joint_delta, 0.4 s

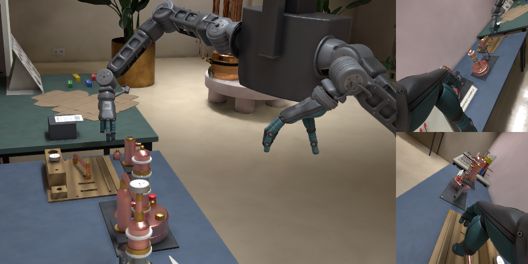R joints 47 102 -91 95 150 -41 -103, 314 -551 150, 1 0 -100, 59 81 0, 50, tips 15 14 124, 24 79 125, 6 79 125, -10 40 66. L joints 4 57 16 131 89 -91 -18, 390 300 397, 0 -1 -100, -58 82 0, 96, tips 15 12 123, 21 -106 124, 4 -106 125, -13 -107 122. Torso joints 413. Base. Camera 1390 920 851, -68 -64 -35, -70 71 5

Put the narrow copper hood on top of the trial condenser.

R493436442335534340257501t500500500i500499500m500499500r500500499 B500500500
